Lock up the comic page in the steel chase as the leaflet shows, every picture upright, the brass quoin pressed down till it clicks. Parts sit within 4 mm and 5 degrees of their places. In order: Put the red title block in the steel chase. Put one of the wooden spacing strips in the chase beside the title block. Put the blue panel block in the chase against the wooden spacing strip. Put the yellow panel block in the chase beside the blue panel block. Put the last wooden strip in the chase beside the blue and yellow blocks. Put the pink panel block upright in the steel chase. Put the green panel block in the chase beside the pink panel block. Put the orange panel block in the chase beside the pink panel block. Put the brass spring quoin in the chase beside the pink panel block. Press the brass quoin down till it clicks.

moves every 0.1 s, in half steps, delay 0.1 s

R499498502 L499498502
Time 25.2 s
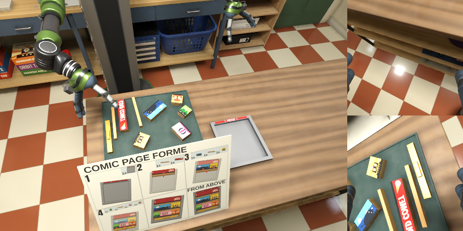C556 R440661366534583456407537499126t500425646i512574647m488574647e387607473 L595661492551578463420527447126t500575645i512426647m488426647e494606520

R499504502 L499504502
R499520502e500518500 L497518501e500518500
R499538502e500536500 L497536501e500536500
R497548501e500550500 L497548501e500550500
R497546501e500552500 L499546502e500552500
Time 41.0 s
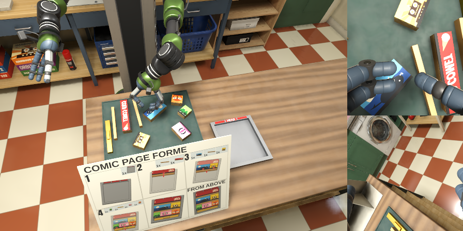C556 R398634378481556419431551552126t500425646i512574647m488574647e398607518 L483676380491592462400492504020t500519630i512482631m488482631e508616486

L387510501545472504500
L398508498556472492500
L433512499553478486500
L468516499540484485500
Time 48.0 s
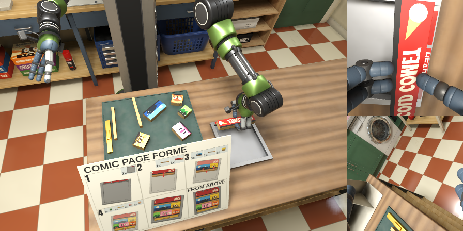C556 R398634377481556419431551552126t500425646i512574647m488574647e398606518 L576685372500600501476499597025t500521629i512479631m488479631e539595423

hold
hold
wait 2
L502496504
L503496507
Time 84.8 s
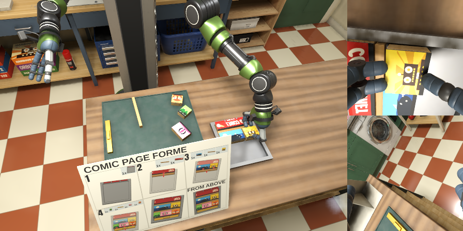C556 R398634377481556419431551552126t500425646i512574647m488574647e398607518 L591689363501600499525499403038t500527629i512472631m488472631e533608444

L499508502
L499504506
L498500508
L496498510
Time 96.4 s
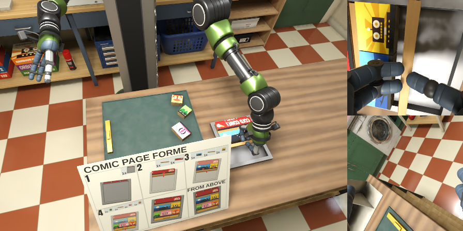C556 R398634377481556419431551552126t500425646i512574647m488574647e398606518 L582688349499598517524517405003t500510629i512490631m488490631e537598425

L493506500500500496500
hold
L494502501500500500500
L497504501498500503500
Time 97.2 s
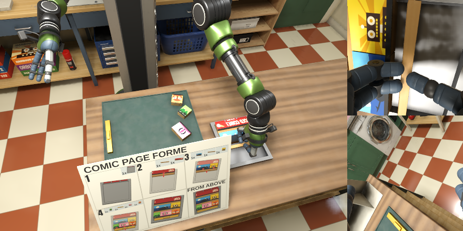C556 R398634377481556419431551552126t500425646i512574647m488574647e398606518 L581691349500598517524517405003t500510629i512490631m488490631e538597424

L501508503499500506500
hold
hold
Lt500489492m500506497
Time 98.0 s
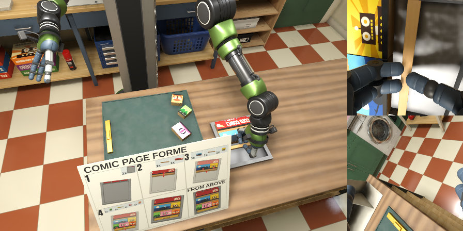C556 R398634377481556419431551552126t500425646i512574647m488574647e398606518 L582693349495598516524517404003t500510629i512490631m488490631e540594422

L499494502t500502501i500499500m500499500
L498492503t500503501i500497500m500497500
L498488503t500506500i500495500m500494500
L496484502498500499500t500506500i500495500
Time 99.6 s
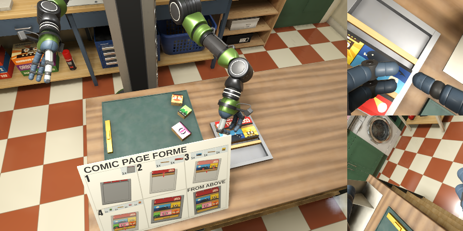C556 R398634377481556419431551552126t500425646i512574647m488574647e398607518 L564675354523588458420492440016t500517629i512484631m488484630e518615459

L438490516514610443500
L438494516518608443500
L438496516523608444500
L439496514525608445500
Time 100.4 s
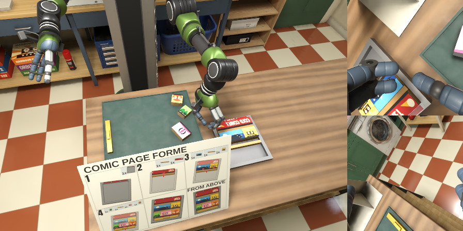C556 R398634377481556419431551552126t500425646i512574647m488574647e398607518 L542674359515585449439548563016t500517629i512484631m488484630e514615456

L435500514533610457500
L435500514532612459500
L432502515535612465500
L432506515541612471500
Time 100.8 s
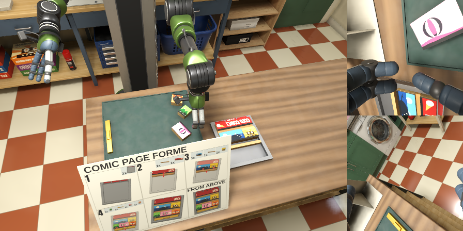C556 R398634377481556419431551552126t500425646i512574647m488574647e398607518 L531674361508591459506541591016t500517629i512484631m488484630e511614453

L440514510548602480500
L451522507551586489500
L470526503547562496500
L487522502539540501500
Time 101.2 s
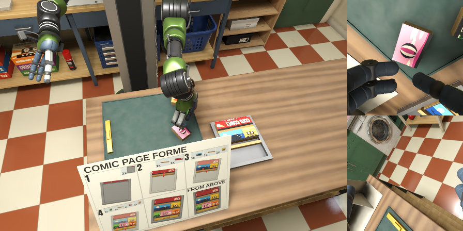C556 R398634378481556419431551552126t500425646i512574647m488574647e398607518 L520677363502598482565513575016t500517629i512484631m488484630e508612446

L497514501525520501500
hold
hold
hold
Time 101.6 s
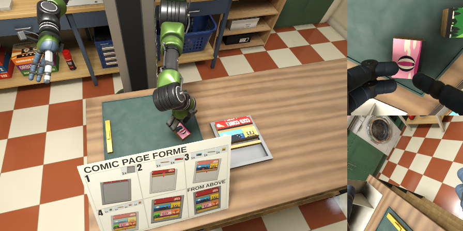C556 R398634377481556419431551552126t500425646i512574647m488574647e398606518 L518680363500600500577500563016t500517629i512484631m488484630e507609437

hold
hold
hold
L502500501
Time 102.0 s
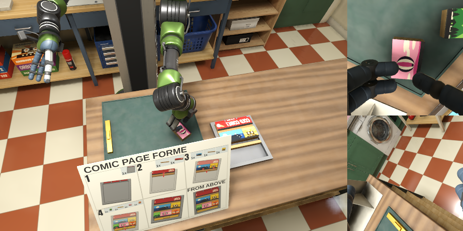C556 R398634377481556419431551552126t500425646i512574647m488574647e398606518 L518680364500600500577500564016t500517629i512484631m488484630e507609437

L502500501
hold
hold
L502510501t500504500i500496499m500496500
L502520501t500513500i500487499m500488500
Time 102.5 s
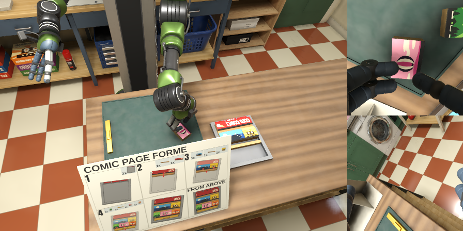C556 R398634377481556419431551552126t500425646i512574647m488574647e398606518 L519680363500600500577500564016t500517629i512484631m488484630e507609437

L502530501t500516500i500484500m500485500
L503534502t500512500
L503538502m500493500
L502536504
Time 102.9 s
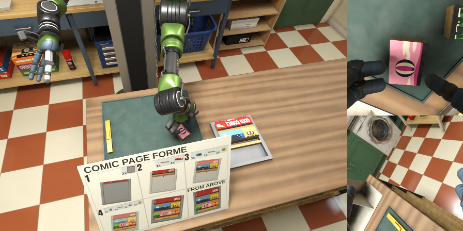C556 R398634377481556419431551552126t500425646i512574647m488574647e398606518 L519686363500600500577500564046t500532630i512469631m488470630e507609436

L501532503
L501524503
L499514502
hold
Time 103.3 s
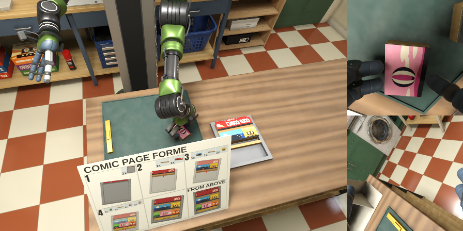C556 R398634377481556419431551552126t500425646i512574647m488574647e398606518 L519691363500600500577500564048t500533630i512468631m488468630e507608434

L499500502
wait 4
L501498503
hold
hold
hold
Lt500495500i500505500m500505500
hold
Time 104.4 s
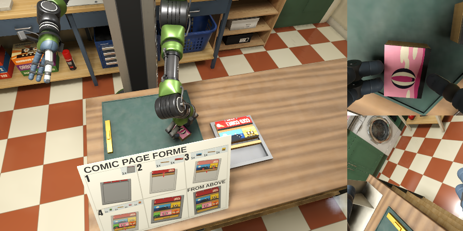C556 R398634377481556419431551552126t500425646i512574647m488574647e398606518 L519692364500600500577500564048t500533630i512468631m488468630e507608434

L499498502t500495500i500505500m500505500
Lt500499500i500501500m500502500
Lt500497498i500502499m500502499
Lt500496498i500503499
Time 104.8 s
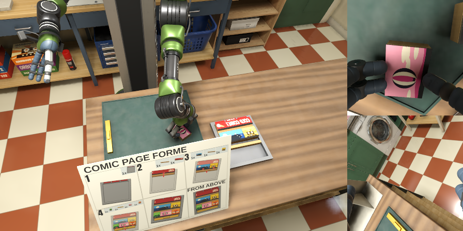C556 R398634377481556419431551552126t500425646i512574647m488574647e398606518 L519691363500600500577500564040t500529630i512472631m488472631e507608434

Lt500495498i500504499m500504499
L501498503t500495499i500504499
L501496503m500504499
L501494503t500494498i500505498m500505498
L501484503498500499500t500493497i500506498m500506498
L501464503494500499500
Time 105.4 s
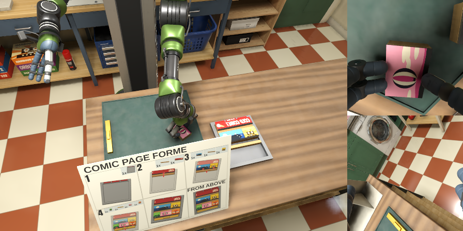C556 R398634377481556419431551552126t500425646i512574647m488574647e398606518 L519691364500600500577500564038t500527629i512472631m488472631e507608434

L507444500479486499500
L519428500461462499500t500491497i500507498m500507498
L530422497444434503500
L537420497437414511500t500490495i500508497m500508497
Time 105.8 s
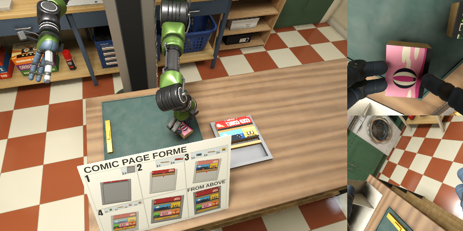C556 R398634377481556419431551552126t500425646i512574647m488574647e398606518 L520683363501599489572507569038t500527629i512472631m488472631e508611442

L544422494438400521500
L548424490443396531500
L553428486454392540500
L557436484463392548500
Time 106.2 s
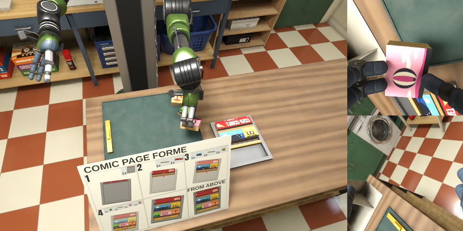C556 R398634378481556419431551552126t500425646i512574647m488574647e398607518 L528669361507589456523542588038t500527629i512472631m488472631e510615456

L564446481472392553500
L567456478479392557500
L570466477482392559500
L572476479480392558500
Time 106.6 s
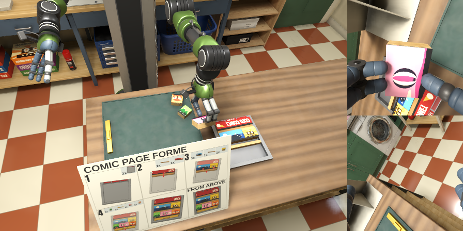C556 R398634377481556419431551552126t500425646i512574647m488574647e398607518 L538659357514583446453554570038t500527629i512472631m488472631e513615456

L575486478478392559500
L575494478478392559500
L573502477479392560500
L574510475479394560500
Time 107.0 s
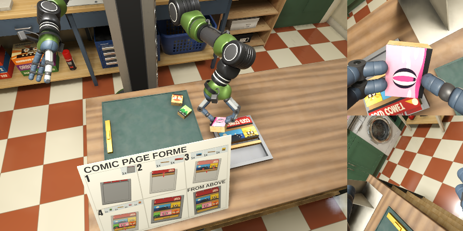C556 R398634377481556419431551552126t500425646i512574647m488574647e398607518 L552657352519583447407532517038t500527629i512472631m488472631e518614455

L574518475482392559500
L571528476487392560500
L569538476492390559500
L566550477498390557500
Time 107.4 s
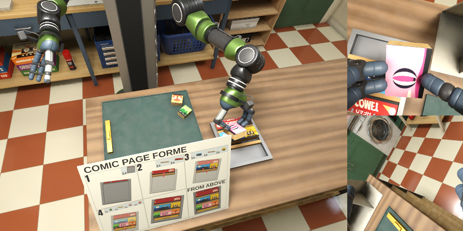C556 R398634377481556419431551552126t500425646i512574647m488574647e398607518 L565660348521585453412496453038t500527629i512472631m488472631e521614454

L560562478506390555500
L558570479514390553500
L550576479523394550500
L546576479532404543500
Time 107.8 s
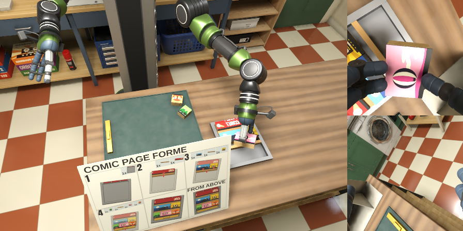C556 R398634377481556419431551552126t500425646i512574647m488574647e398607518 L576670344516594469465476409038t500527629i512472631m488472631e525611448

L532566482536422534500
L519550488533446523500
L507530497524468515500
hold
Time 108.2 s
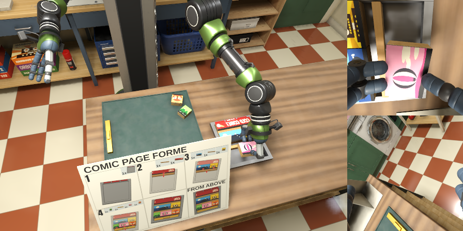C556 R398634377481556419431551552126t500425646i512574647m488574647e398607518 L583683341503600494518493402038t500527629i512472631m488472631e534603432

L496502502506494501500
hold
hold
hold
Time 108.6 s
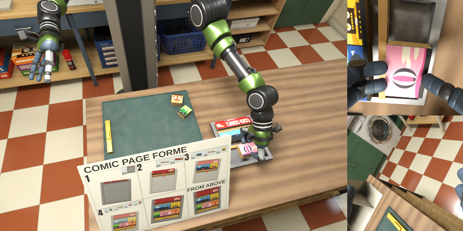C556 R398634378481556419431551552126t500425646i512574647m488574647e398606518 L583685341500600500525500403038t500527629i512472631m488472631e536600428

L498506503500500500500
L495514504
L495520504
L496522502
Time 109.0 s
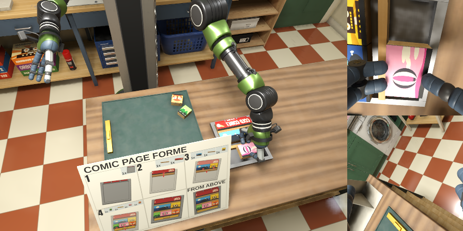C556 R398634377481556419431551552126t500425646i512574647m488574647e398606518 L582686341500600500525500403038t500527629i512472631m488472631e536600427

L499520502
L499518502
L499514502
L498512503
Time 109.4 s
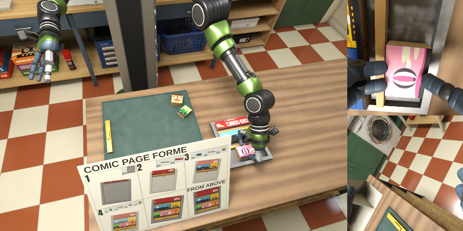C556 R398634377481556419431551552126t500425646i512574647m488574647e398606518 L582690341500600500525500403038t500527629i512472631m488472631e537598425

L499506506
L496500510
L496498514
L494498517
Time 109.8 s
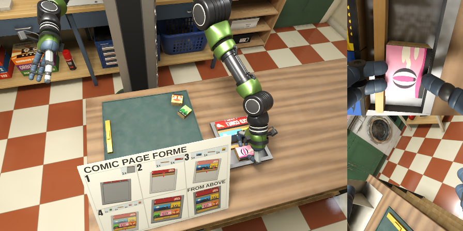C556 R398634377481556419431551552126t500425646i512574647m488574647e398606518 L582692341500600500525500403038t500527629i512472631m488472631e537598425

L492498521
L493498519
L494498517
L496498514
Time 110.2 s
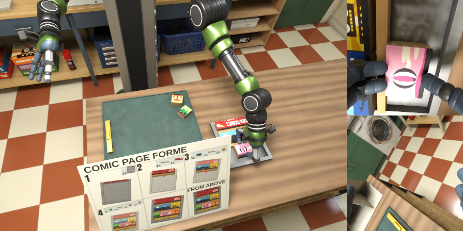C556 R398634377481556419431551552126t500425646i512574647m488574647e398606518 L581692345500600500525500403038t500527629i512472631m488472631e535601429

hold
hold
L497498505
hold
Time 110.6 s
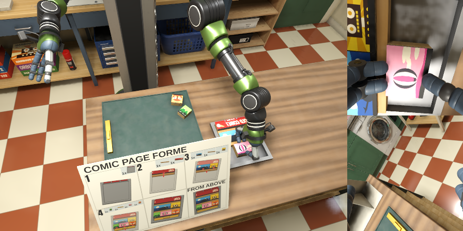C556 R398634377481556419431551552126t500425646i512574647m488574647e398606518 L581692346501600500525500403038t500528629i512473631m488473630e534602431

hold
Lt500494498i500504499m500504499
L497496505t500499500i500499500m500499500
L497494505t500501500i500498500m500498500
L497492505t500503500i500496500m500496500
L498490503t500504500i500495500m500495500
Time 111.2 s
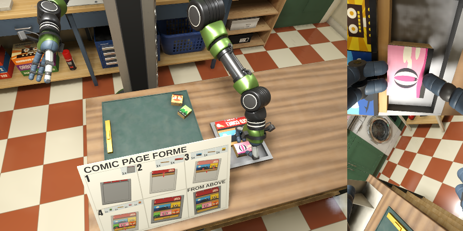C556 R398634377481556419431551552126t500425646i512574647m488574647e398606518 L581692346500600500525500403040t500529629i512472631m488472630e534602431

L499484502
L492472505495500497500
L484460511488504493500
L464450527472512485500
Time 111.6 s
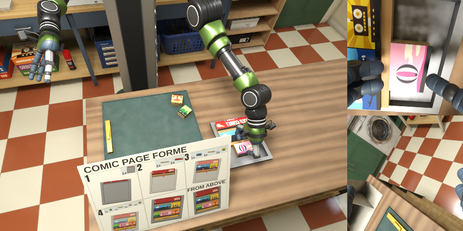C556 R398634377481556419431551552126t500425646i512574647m488574647e398606518 L581688346501600498525498403047t500532629i512468631m488468630e533603433

L445442544458520477500
L422442562451530470500
L403444577449540464500
L388456586458546465500t500501501
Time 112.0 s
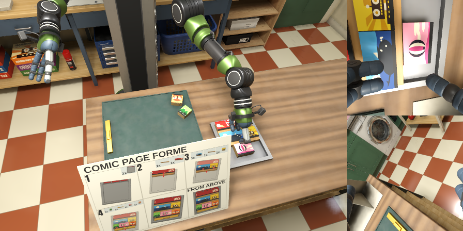C556 R398634377481556419431551552126t500425646i512574647m488574647e398606518 L573680352511597478513477404048t500532629i512468631m488468630e520614453

L383468590471552468500
L382482589490554475500
L381492586508558484500
L380498584526562492500
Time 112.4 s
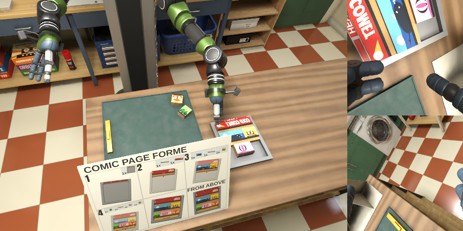C556 R398634378481556419431551552126t500425646i512574647m488574647e398607518 L554674366519588456479460411049t500533630i512468631m488468630e504616480

L380502584543564498500
L388508579555560503500
L398514574561554507500
L426524555558542510500
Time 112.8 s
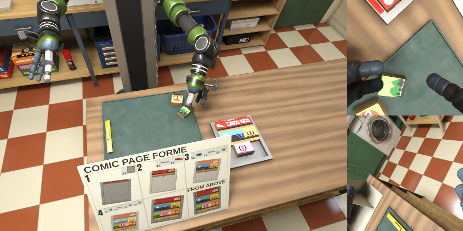C556 R398634378481556419431551552126t500425646i512574647m488574647e398607518 L531675383507596474443482420049t500534630i512468631m488468630e500615489

L457532532547528508500
L481530512532514506500
L492518505518506504500
L498506503
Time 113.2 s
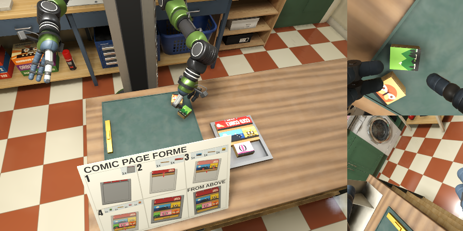C556 R398634377481556419431551552126t500425646i512574647m488574647e398607518 L523680389501600498431500427049t500533630i512468631m488468630e504616483

hold
hold
L499502502
L500510500
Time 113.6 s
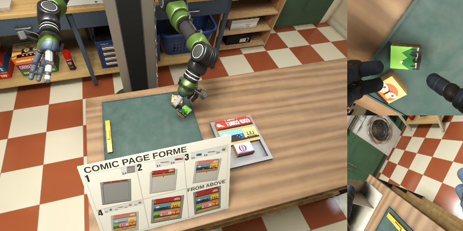C556 R398634378481556419431551552126t500425646i512574647m488574647e398607518 L523680389500600501431500428049t500533630i512468631m488468630e505616482

L502522501
L503532499497498501500
L504536500
L502538501
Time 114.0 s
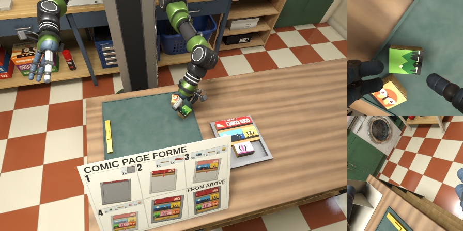C556 R398634377481556419431551552126t500425646i512574647m488574647e398607518 L523684389500600500431500427049t500533630i512468631m488468630e505616481

L502536501
L500532500
L500526500
hold
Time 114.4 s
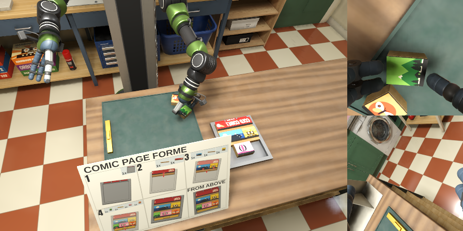C556 R398634378481556419431551552126t500425646i512574647m488574647e398607518 L523690388500600500432499427049t500533630i512468631m488468630e505616480

hold
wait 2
L501500503t500495499i500505500m500505500
hold
Lt500496500i500505500m500505500
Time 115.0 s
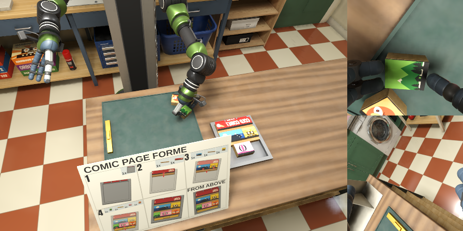C556 R398634378481556419431551552126t500425646i512574647m488574647e398607518 L523692388500600499432499427047t500533630i512468631m488468630e505616480

Lt500499500i500501500m500500501
Lt500497499i500502499m500502499
hold
Lt500496499i500503499m500503499
L500498500
hold
L500496500t500496499i500503499m500503499
